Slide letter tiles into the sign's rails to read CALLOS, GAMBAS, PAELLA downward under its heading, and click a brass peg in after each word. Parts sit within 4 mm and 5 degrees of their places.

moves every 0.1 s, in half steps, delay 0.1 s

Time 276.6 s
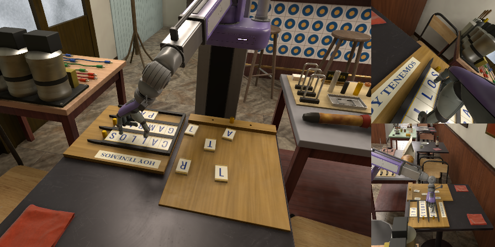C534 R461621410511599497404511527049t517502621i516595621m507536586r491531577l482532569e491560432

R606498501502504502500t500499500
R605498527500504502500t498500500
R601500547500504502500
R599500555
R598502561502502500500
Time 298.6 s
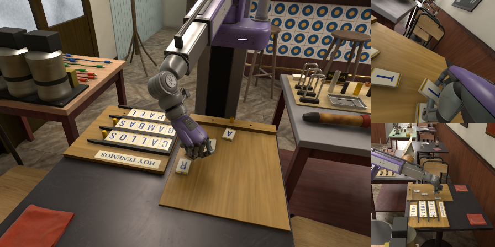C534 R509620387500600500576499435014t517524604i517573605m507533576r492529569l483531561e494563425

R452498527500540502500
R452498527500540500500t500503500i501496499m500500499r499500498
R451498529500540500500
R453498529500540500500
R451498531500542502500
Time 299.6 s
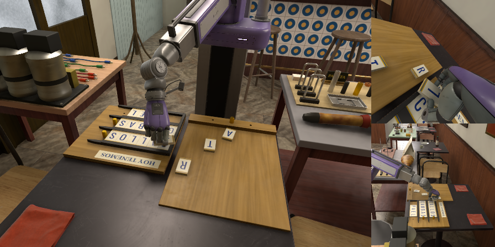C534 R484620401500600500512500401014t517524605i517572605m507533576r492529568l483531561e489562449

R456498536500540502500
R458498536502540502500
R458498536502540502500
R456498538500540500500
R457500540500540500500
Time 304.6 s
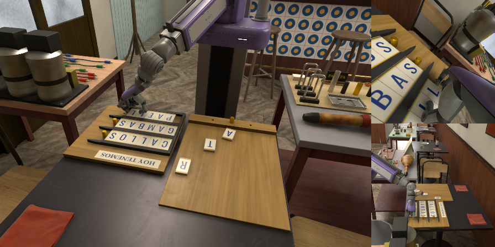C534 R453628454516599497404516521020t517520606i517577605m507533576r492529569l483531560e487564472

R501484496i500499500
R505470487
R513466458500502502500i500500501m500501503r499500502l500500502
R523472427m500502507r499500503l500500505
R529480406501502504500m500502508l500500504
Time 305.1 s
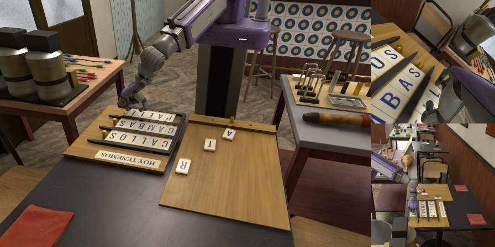C534 R454623448515599497404515522019t517520606i517576605m507533577r492529570l482531561e488560469

R535488399501504504500m499502507r500501503l500500506
R540494396500504502500m499502505r500501503l500500505
R543496397500504502500t499499500r500501503
R551498400499506504500m500501502r500501503l500501502
R560500406499506504500i499500500r500501502l500501502
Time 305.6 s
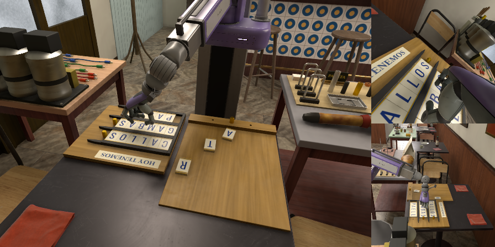C534 R464620422511599498404511526021t517520606i517576605m506536586r491530576l482531568e495559444

R572500419501504504500r500501502l500501502
R582498429501506504500l500501502
R594498450499506504500l500501502
R604498472500506502500
R611498496502506502500
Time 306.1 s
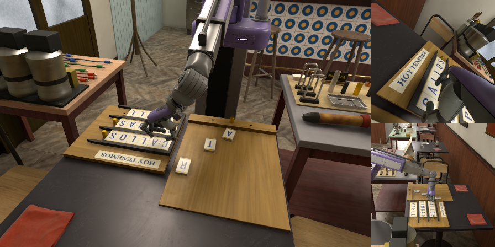C534 R485621404506600498405507531022t516520606i516576606m506536587r491532578l482532570e512561424

R609498514502506502500
R608500530502504502500
R604500541502504502500
R600500549502504502500
R598500552502504502500
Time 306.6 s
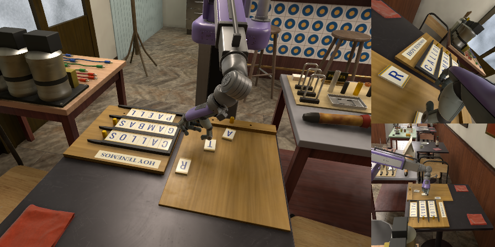C534 R513621409502600499407503535022t516519606i516576606m506536587r491532579l482532570e538562426

R597504556502504500500
R594510560502504500500
R588516559502504500500
R575522552502504500500
R554524537
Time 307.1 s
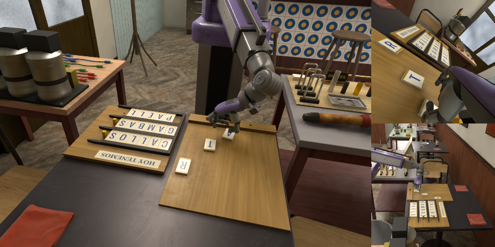C534 R538623423499600499408500539022t516519606i516576606m506536587r491532579l482532570e559564438

R532524523
R512514511
hold
hold
hold
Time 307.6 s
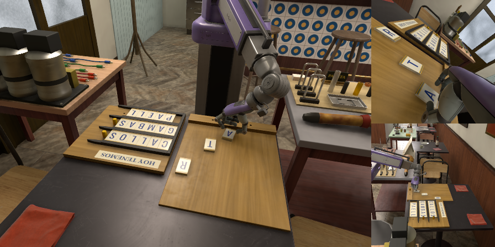C534 R544627427500600500408500539022t516519606i516576606m506536587r491532579l482532570e566567442

hold
hold
R497500504
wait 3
R498510502
R498520502
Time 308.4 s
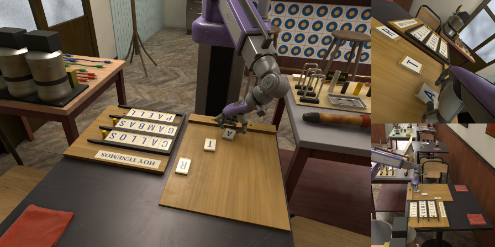C534 R544627427500600500408500539022t516519606i516576606m506536587r491532579l482532570e565567442

R498524502
R498522502
R498516502
R500510502
R500506502
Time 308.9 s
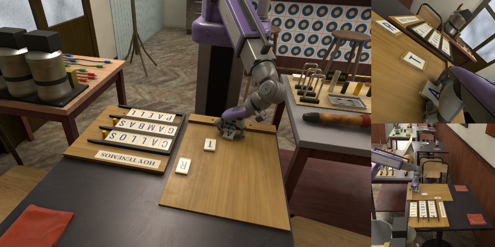C534 R544633427500600500408500539022t516519606i516576605m506536587r491532579l482532570e565572442

hold
Rt501503499i501497500
Rt501504498i501495500
R500504500
Rt500505499
R500502500500500500500i500498501
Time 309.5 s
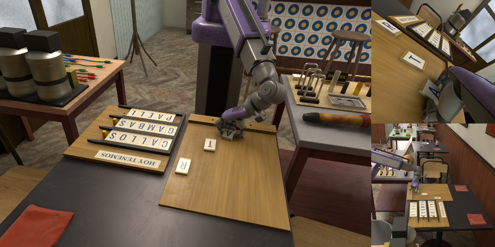C534 R544633427500600500408500539017t517523604i517574605m506536587r491532579l482532570e565572442

Rt500502500i500498500m500500499r500499498l501500499
Rt500502499i500497499m500498496r500499496l501499496
hold
Rm500498496r500499496l501499496
Rm500498496r500499496l501499496
Rm501498496r500499496
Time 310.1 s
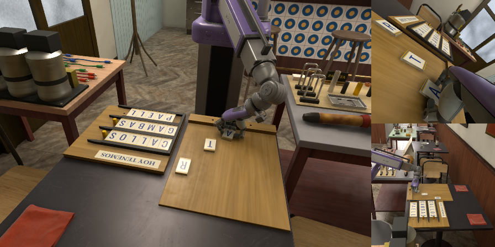C534 R544633427499600500408499539015t517524604i517574604m506534582r492530574l482531566e566572442

Rm501499496r500499496l501500497
Rr500499496
hold
Rm500500498r500500497
R500496500
R500488500
R498478502
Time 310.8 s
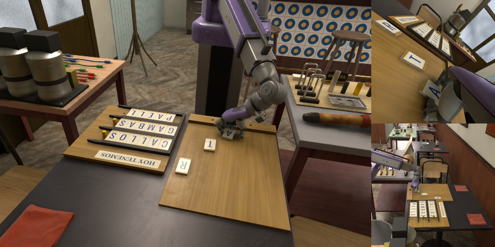C534 R544633427499600500408499539014t517524604i517573604m507533577r492529569l483531561e566572442

R495472503
R479464502
R454456505500498500500
R427458508500496500500
R402466511500496500500
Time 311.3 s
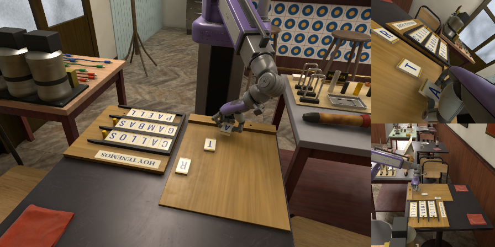C534 R540625427500600500408500539014t517524604i517573604m507533576r492529569l483531561e562565443

R387480512500496500500
R381490515500494500500
R382496517500494502500
R381498521500494502500
R379500522500494502500
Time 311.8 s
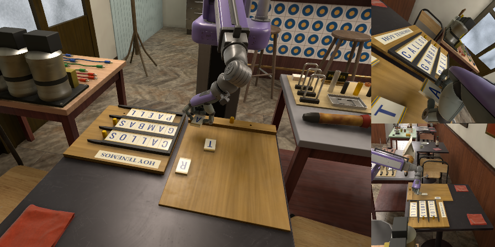C534 R512620430501600500406501535014t517524604i517573604m507533576r492529569l483531561e539561448

R381500525500494502500
R384500529500494502500
R385498532
R387498536500496502500
R386500538500494502500
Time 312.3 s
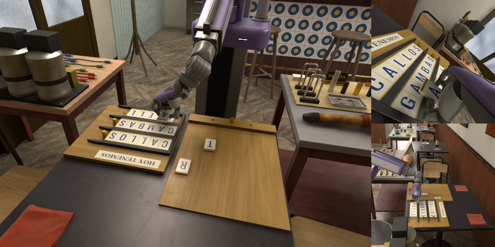C534 R482620437501600500405501530014t517524604i517573604m507533576r492529569l483531561e515560454

R385500542500494502500
R387500546499494504500
R390500549499494504500
R390500551500494502500
R394506550500494502500
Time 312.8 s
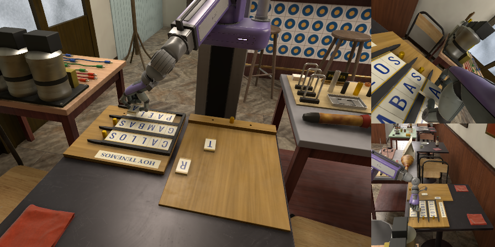C534 R453620448501600500403501525014t517524604i517573604m507533576r492529569l483531561e493560464

R402514550
R422522541502496502500
R448528526
R475524513
hold
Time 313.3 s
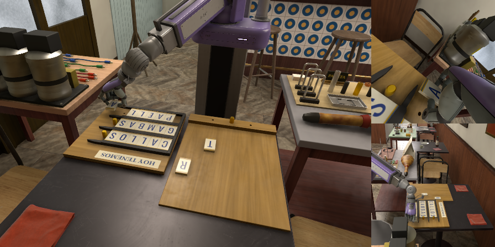C534 R431624459500600501402500521014t517524604i517573604m507533576r492529569l483531561e475564473

R498502502
hold
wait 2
Rt501503500i500497500m500500499r500500498l501500500
R502498500
hold
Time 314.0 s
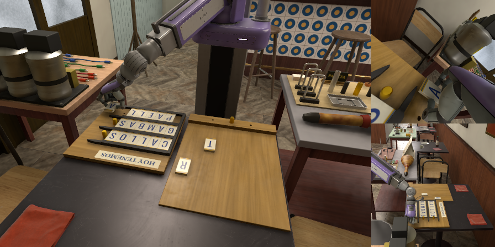C534 R430626459500600501402500521014t517524604i517573605m507533576r492529569l483531561e474566473

R502500500
hold
hold
R502508500498498500500
R502516498498496500500
